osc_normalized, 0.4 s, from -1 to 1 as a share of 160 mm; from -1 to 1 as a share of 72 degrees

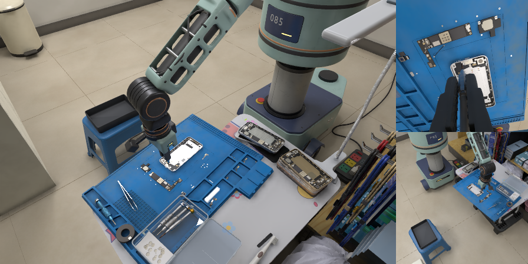R 713 82 479, -10 -1 -100, 7 -100 0, 10. Camera 945 521 1083, -44 -55 -71, -77 63 -1

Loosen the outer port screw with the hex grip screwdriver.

[-0.005, 0.009, -0.008, 0.000, 0.001, 0.252, 1.00]
